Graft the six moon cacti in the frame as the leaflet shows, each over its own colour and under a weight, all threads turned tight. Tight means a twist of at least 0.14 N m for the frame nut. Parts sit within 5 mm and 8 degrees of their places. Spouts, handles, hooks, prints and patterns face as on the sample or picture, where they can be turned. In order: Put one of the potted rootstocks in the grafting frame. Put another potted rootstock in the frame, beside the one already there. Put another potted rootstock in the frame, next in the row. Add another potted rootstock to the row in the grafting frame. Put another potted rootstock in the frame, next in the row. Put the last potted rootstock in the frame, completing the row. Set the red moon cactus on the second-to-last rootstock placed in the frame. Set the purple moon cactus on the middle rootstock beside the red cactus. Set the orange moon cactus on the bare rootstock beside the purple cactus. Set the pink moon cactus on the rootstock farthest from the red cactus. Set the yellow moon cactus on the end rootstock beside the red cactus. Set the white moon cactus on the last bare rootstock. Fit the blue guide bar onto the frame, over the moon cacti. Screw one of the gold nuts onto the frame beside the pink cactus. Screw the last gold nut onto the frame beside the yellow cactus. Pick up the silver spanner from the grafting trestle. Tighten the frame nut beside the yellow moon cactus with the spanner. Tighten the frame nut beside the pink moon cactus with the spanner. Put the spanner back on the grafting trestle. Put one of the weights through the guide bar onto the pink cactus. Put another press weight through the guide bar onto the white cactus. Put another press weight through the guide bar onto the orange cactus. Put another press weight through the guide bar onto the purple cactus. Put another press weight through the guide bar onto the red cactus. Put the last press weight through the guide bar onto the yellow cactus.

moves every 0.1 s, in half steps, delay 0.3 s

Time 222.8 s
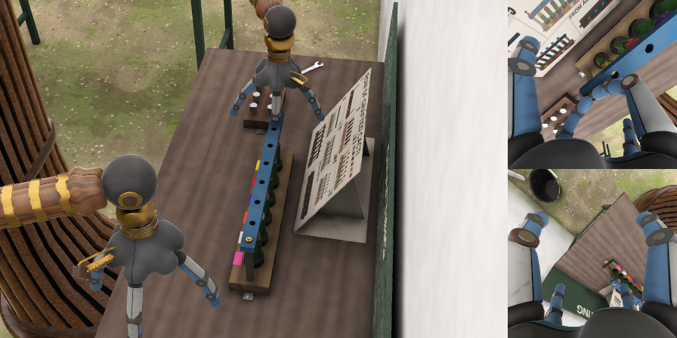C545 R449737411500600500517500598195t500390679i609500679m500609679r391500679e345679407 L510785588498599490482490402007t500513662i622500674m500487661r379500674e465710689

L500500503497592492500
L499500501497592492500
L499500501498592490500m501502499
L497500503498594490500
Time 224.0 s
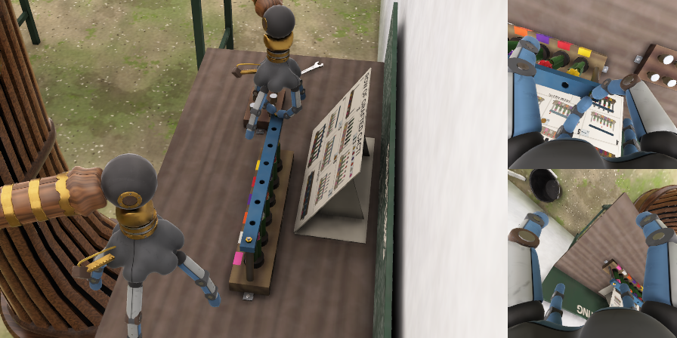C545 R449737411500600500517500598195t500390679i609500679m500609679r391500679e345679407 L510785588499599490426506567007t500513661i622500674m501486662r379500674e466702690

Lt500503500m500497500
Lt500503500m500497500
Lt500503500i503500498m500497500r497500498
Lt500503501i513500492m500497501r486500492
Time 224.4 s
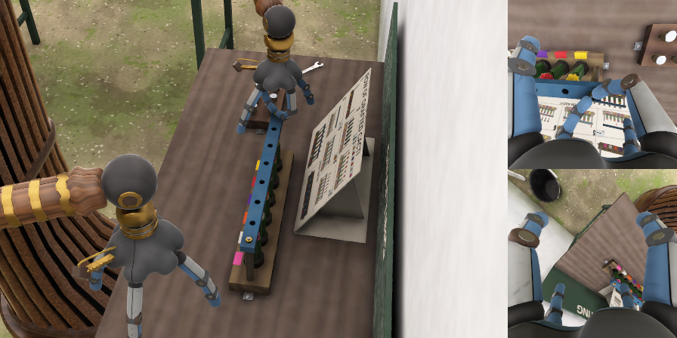C545 R449737411500600500517500598195t500390679i609500679m500609679r391500679e345679407 L510785588498599489442508581008t500514661i622500674m500486662r379500674e466701690

Li518500488r484500490
Li517500488r484500489
Li511500492r488500491
Li507500495r491500493
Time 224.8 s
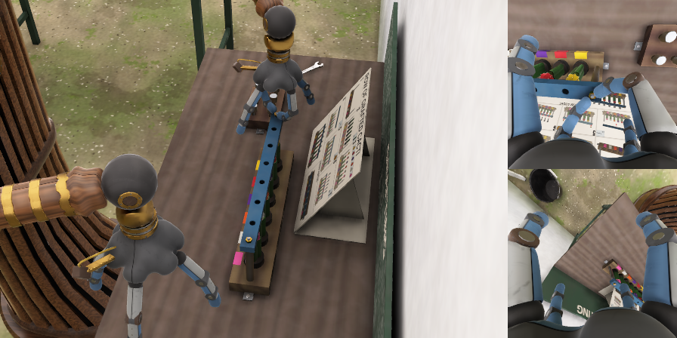C545 R449737411500600500517500598195t500390679i609500679m500609679r391500679e345679407 L510785588498599490441507581016t500518662i625500672m500483662r375500672e466701689

Li504500497
Li502500498r498500498
hold
L497500503500496500500
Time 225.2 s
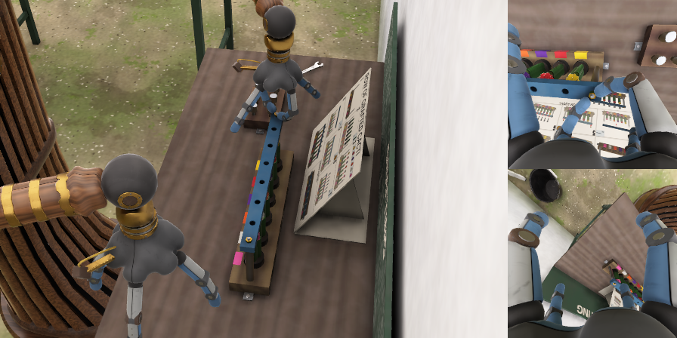C545 R449737411500600500517500598195t500390679i609500679m500609679r391500679e345679407 L510785588498599490441507581018t500519662i644500659m500482662r356500659e466701689

L497500503500472503500i501500499e500512497
L499498504500444506500
L500498503502424507500
L499498501503412508500
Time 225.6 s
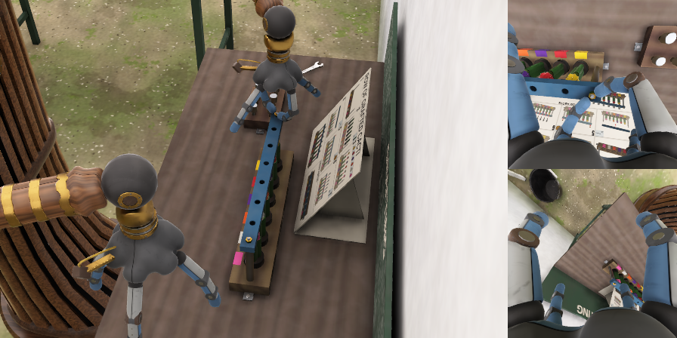C545 R449737411500600500517500598195t500390679i609500679m500609679r391500679e345679407 L510785588498599490438507578018t500519662i645500658m500482662r354500658e466701690

L496500502502408510500e500520494
L497500503502406510500
L500500503500406508500
L500498503500408508500
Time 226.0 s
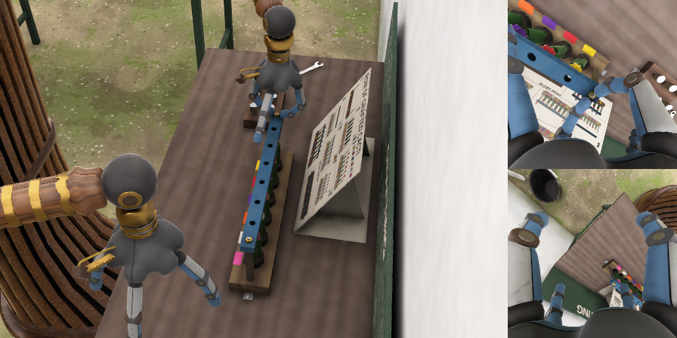C545 R449737411500600500517500598195t500390679i609500679m500609679r391500679e345679407 L510785588498600490404501529018t500519662i646500658m500481662r354500658e466703689

L497498503502408510500
L496498502502406510500
L497500500502406510500e498520496
L497500503502408510500
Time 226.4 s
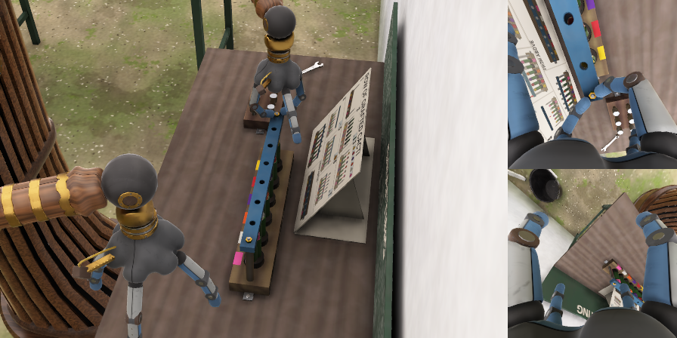C545 R449737411500600500517500598195t500390679i609500679m500609679r391500679e345679407 L510785588498599490409494459018t500519662i646500658m500481662r354500658e466706690

L499498504502408510500
L500498503502408507500
L499500501502408507500e498522493
L496498502502408510500
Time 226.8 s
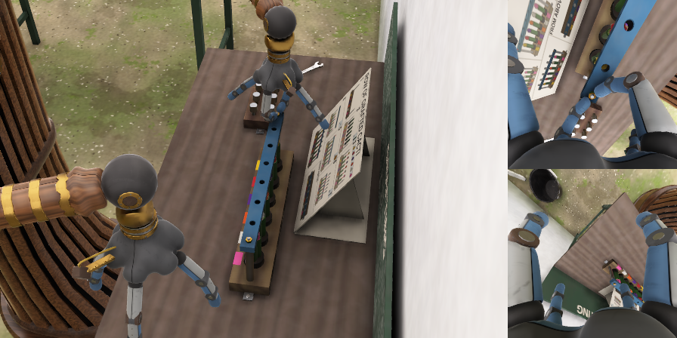C545 R449737411500600500517500598195t500390679i609500679m500609679r391500679e345679407 L510785588498599490459490409018t500519662i646500658m500481662r354500658e465709689

L497498503502406510500
L499498501502406510500
L499500501502408510500
L497500503503408508500e497522494
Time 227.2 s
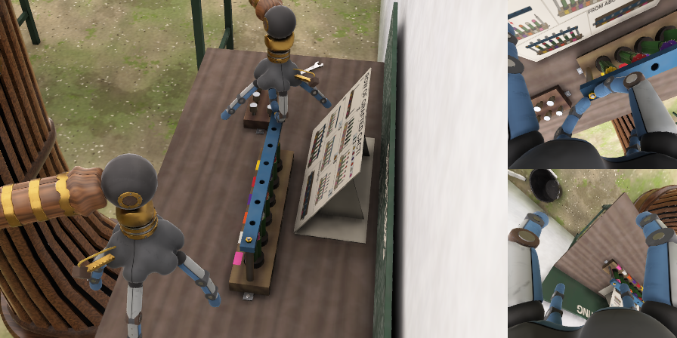C545 R449737411500600500517500598195t500390679i609500679m500609679r391500679e345679407 L510785588498599490529491405018t500519662i646500658m500481662r354500658e464713689

L497498503503408508500
L499498501502408510500
L499500501502406510500
L499500501500406508500e496526493
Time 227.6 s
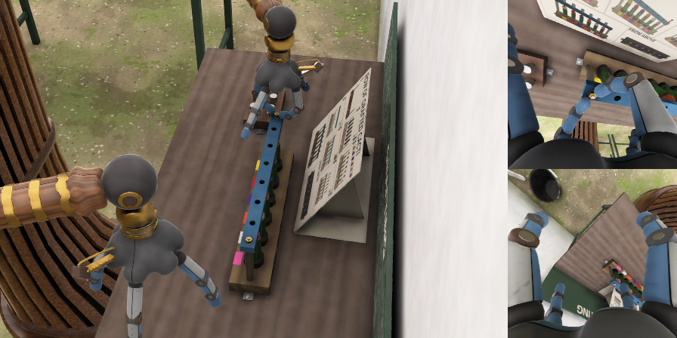C545 R449737411500600500517500598195t500390679i609500679m500609679r391500679e345679407 L510785588498599490589498455018t500519662i646500658m500481662r354500658e463718689

L497498503500408508500
L497498503502408510500
L499498501502408510500
L499500501502408510500e497526486
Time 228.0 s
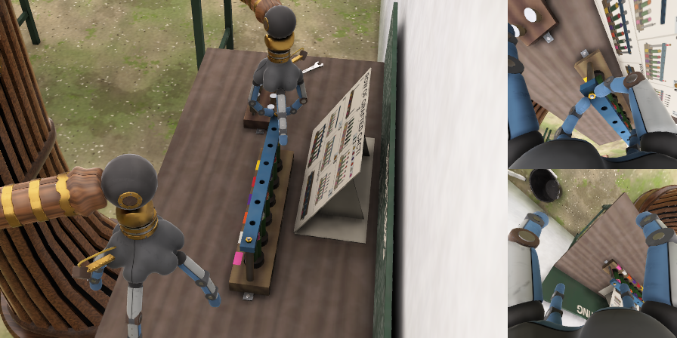C545 R449737411500600500517500598195t500390679i609500679m500609679r391500679e345679407 L510785588498599489599504517018t500519662i646500658m500481662r354500658e462721688

L497500503502408510500
L497500503502406510500
L497498503502410510500
L499498501503420508500e497526483
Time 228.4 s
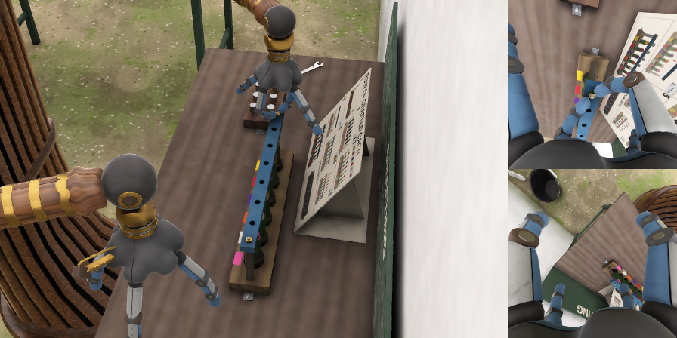C545 R449737411500600500517500598195t500390679i609500679m500609679r391500679e345679407 L510785588498599489556510582018t500519662i646500658m500481662r354500658e461728687

L499498501502438507500
L499500501500468503500
hold
hold
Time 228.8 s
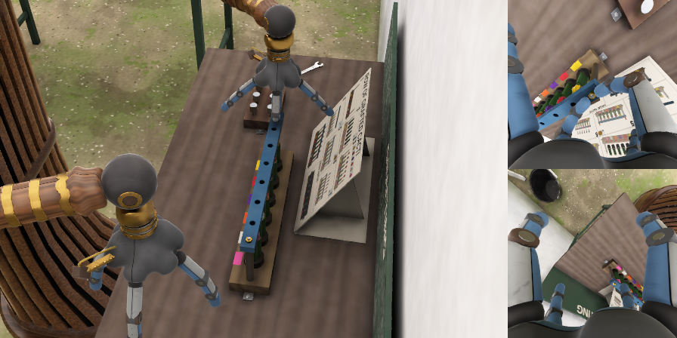C545 R449737411500600500517500598195t500390679i609500679m500609679r391500679e345679407 L510785588498599489503511599018t500519662i646500658m500481662r354500658e459732685

L497500503t500496501m500504501
hold
Lt500495500m500505500
Lt500498499i500500501m500503498r501500501
Lt500498498i495500505m500505496r506500505
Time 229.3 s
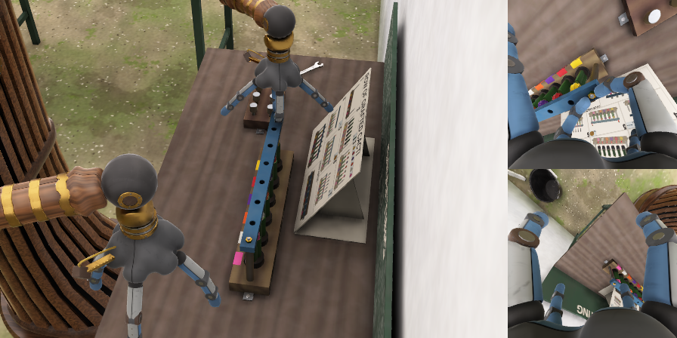C545 R449737411500600500517500598195t500390679i609500679m500609679r391500679e345679407 L510785588499599489495511599017t500518663i646500658m500482663r354500658e459734685

Li493500506r507500506
Lt500497498i491500508m500505497r508500506
Li492500506r508500506
Li492500506r508500506
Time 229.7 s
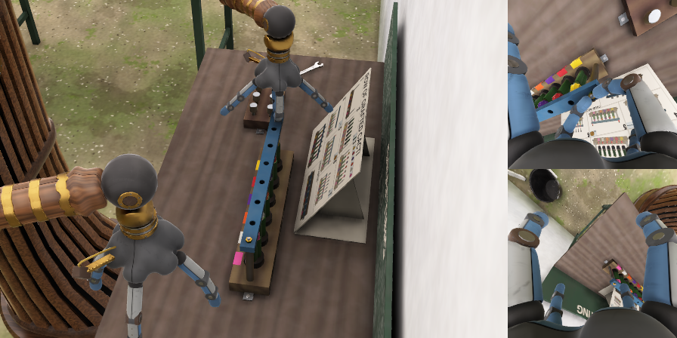C545 R449737411500600500517500598195t500390679i609500679m500609679r391500679e345679407 L510785588499599489495511599009t500514662i644500660m500486662r357500660e459734685

Li493500505r508500505
Li494500504r508500505
L497500503500512500500r508500505
L497500503500540497500i497500502r508500504
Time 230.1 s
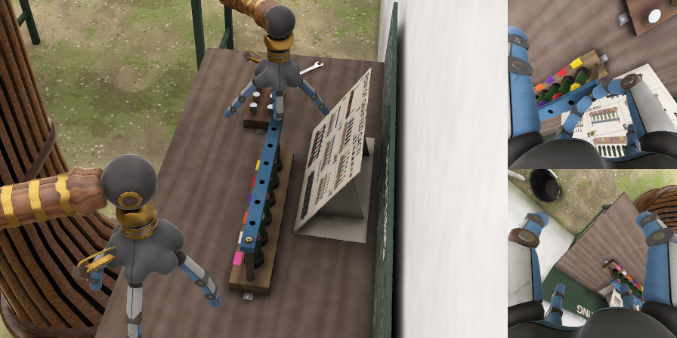C545 R449737411500600500517500598195t500390679i609500679m500609679r391500679e345679407 L510785588499599489495511599009t500514662i635500667m500486662r366500667e459734685

L499498501498566493500i497500502
L499498501498582490500
L497500503498590490500
L499500504498592490500
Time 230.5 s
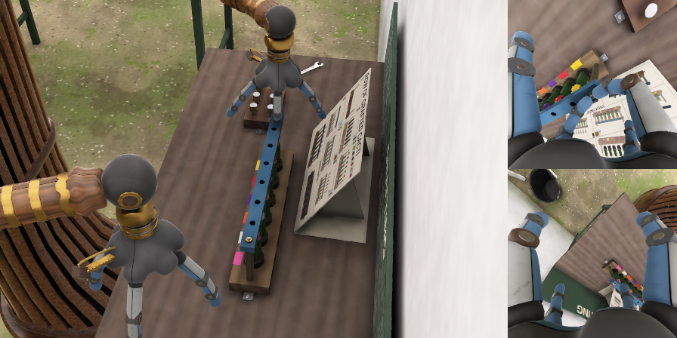C545 R449737411500600500517500598195t500390679i609500679m500609679r391500679e345679407 L510785588498599490516511598008t500514662i629500671m500486662r377500673e460731686

L497500503498592490500
L499500504498594490500
L500500503497594492500e506484500
L500500503497592492500m501503499
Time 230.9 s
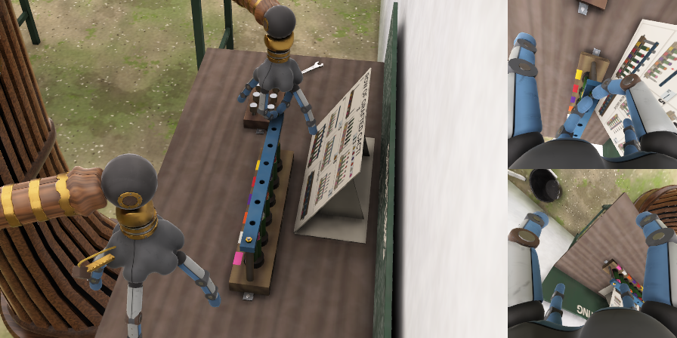C545 R449737411500600500517500598195t500390679i609500679m500609679r391500679e345679407 L510785588498599490569509572007t500513662i627500672m500487662r379500674e461726687

L499500501498592490500
L497500503498594490500
L497500503498594490500
L500500503496592490500t500497498
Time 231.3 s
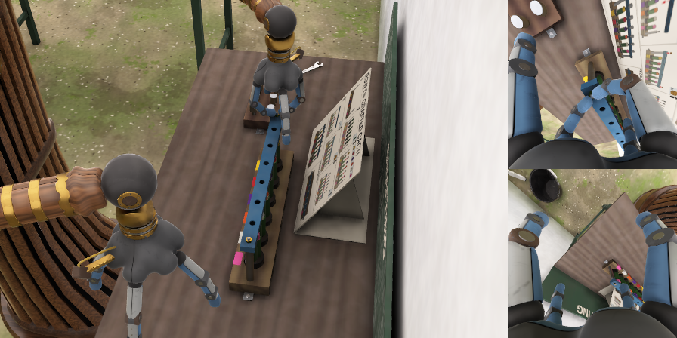C545 R449737411500600500517500598195t500390679i609500679m500609679r391500679e345679407 L510785588497599490600504509007t500513662i627500672m500487662r379500674e463721688

L500500503496592490500e504490498
L499500501498592490500
L499500501498592490500
L499500501498594490500
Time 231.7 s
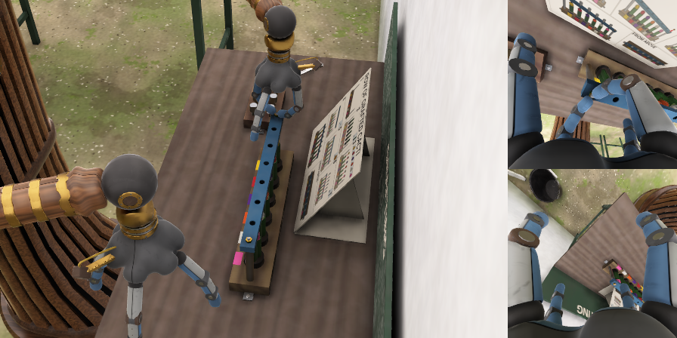C545 R449737411500600500517500598195t500390679i609500679m500609679r391500679e345679407 L510785588498599490581496441007t500513662i627500672m500487662r379500674e464716689

L499500501498594490500
L499500501497592492500e503494497
L497500503497592492500
L497500503497594489500
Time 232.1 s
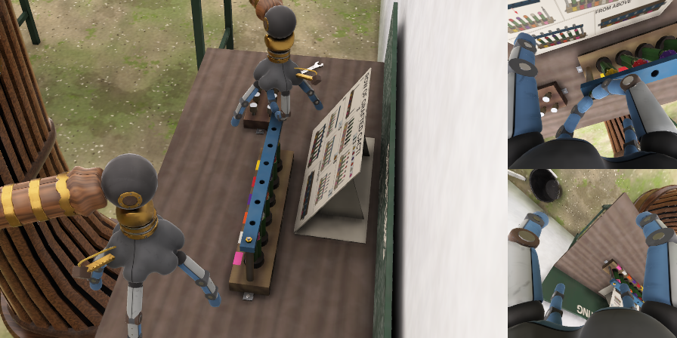C545 R449737411500600500517500598195t500390679i609500679m500609679r391500679e345679407 L510785588498600491513491401007t500513662i627500672m500487662r379500674e465710689

L499500501498594490500
L499500501498592490500
L499500501497592492500e503494497
L497500503497594492500
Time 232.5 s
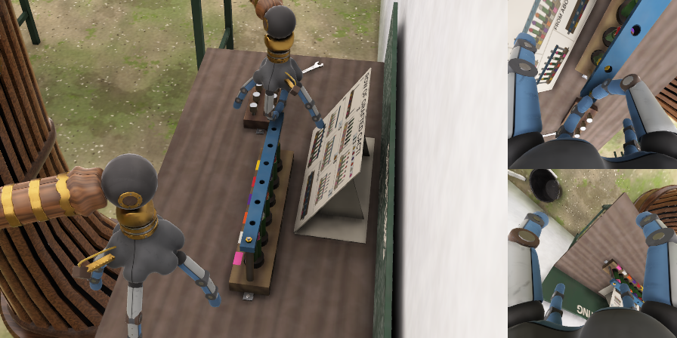C545 R449737411500600500517500598195t500390679i609500679m500609679r391500679e345679407 L510785588498600490452491413007t500513662i627500672m500487662r379500674e465709689

L497500503498594490500
L499500501498592490500
L499500501498592490500e504498493
L500500503498594490500
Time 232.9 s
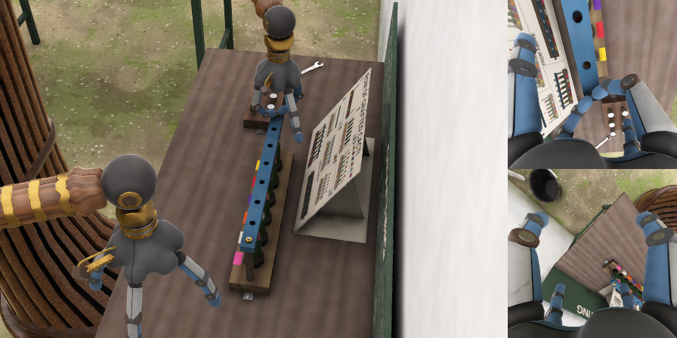C545 R449737411500600500517500598195t500390679i609500679m500609679r391500679e345679407 L510785588498599490406495466007t500513662i627500672m500487662r379500674e466706690

L500500503498592490500
L499500501497586492500
L499500501498576493500m501502498
L499500501500550494500t500499499m501501499
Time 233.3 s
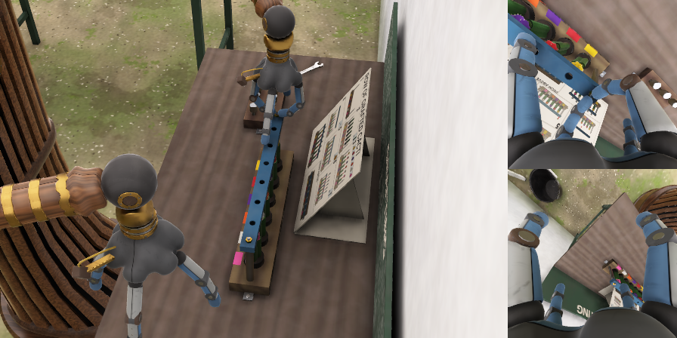C545 R449737411500600500517500598195t500390679i609500679m500609679r391500679e345679407 L510785588499599490407502536007t500513662i627500672m500487662r379500674e466704690

L499500501500520497500t500501500m500500499
Lm500499500
Lt500502500m500498500
Lt500503500m500497500
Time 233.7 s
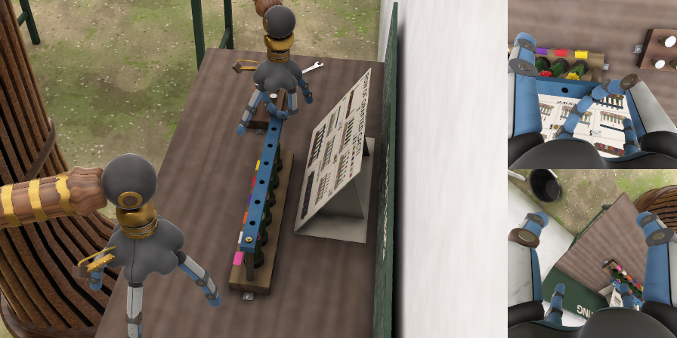C545 R449737411500600500517500598195t500390679i609500679m500609679r391500679e345679407 L510785588498599490439507579007t500513662i627500672m501487662r379500674e466701689

Lt500504500m500496500
Lt500503501i508500495m500496501r490500494
Lt500502501i512500491r486500491
Li514500489r485500491
Li509500492r489500493
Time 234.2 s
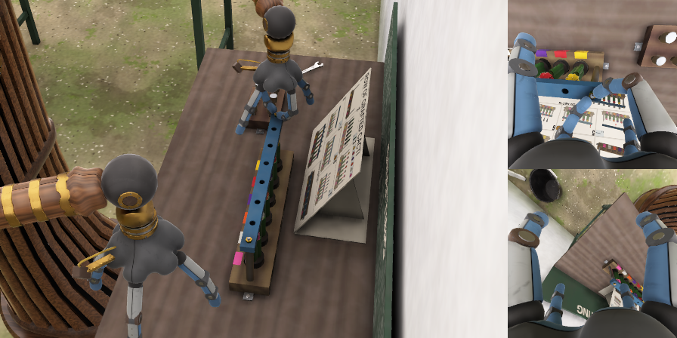C545 R449737411500600500517500598195t500390679i609500679m500609679r391500679e345679407 L510785588498599490441507580013t500516662i627500672m501484662r379500674e467701689

Lt500501500i510500491r492500494
Lr492500494
Li507500494r493500495
Li507500494
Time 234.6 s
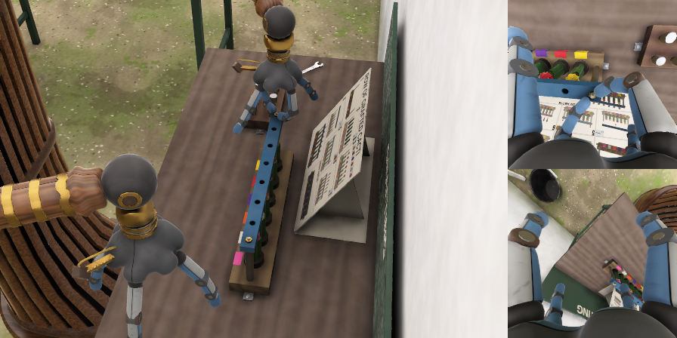C545 R449737411500600500517500598195t500390679i609500679m500609679r391500679e345679407 L510785588498599490441507580017t500518662i636500666m501481663r363500664e466701689

hold
L497498503500480503500
L497498503500450506500i504500496e500512497
L500498503502426507500
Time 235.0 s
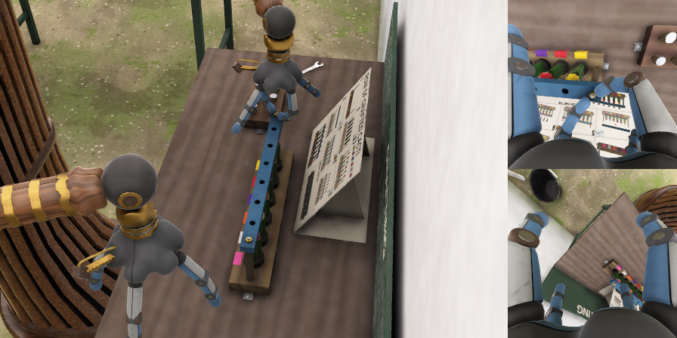C545 R449737411500600500517500598195t500390679i609500679m500609679r391500679e345679407 L510785588498599490440507580018t500519662i641500662m501481663r354500658e466701689

L499500504502414507500
L497500503500410508500i504500496
L497500503502408510500i503500497e500518494
L499498501502408510500
